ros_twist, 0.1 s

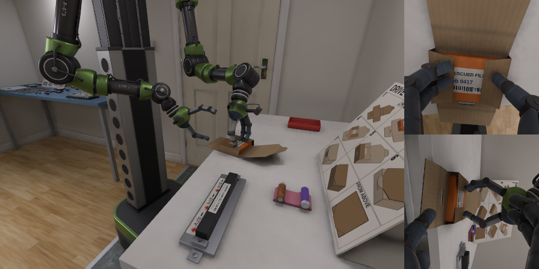R 371 11 81, 88 42 -23, 18 16 97, 100, tips 0 -59 146, 12 58 147, -12 58 147. L 503 28 45, 10 2 -99, -1 -100 -2, 54, tips 0 36 146, 12 -35 147, -12 -36 147. Base. Camera 828 -599 355, -58 72 -38, 78 62 -2

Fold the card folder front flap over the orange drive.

right_twist: {linear: {x: -0.014, y: 0.000, z: -0.017}, angular: {x: 0.03, y: 0.09, z: -0.21}}
right_gripper: {position: 0.100}
right_thumb: {thumb_x: 0.000, thumb_y: 0.000, thumb_z: 0.000}
right_index: {index_x: 0.000, index_y: 0.000, index_z: 0.000}
right_middle: {middle_x: 0.000, middle_y: 0.000, middle_z: 0.000}
left_twist: {linear: {x: 0.000, y: 0.000, z: 0.000}, angular: {x: 0.00, y: 0.00, z: 0.00}}
left_gripper: {position: 0.055}
left_thumb: {thumb_x: 0.000, thumb_y: 0.000, thumb_z: 0.000}
left_index: {index_x: 0.000, index_y: 0.000, index_z: 0.000}
left_middle: {middle_x: 0.000, middle_y: 0.000, middle_z: 0.000}
cmd_vel: {linear: {x: 0.000, y: 0.000}, angular: {z: 0.00}}
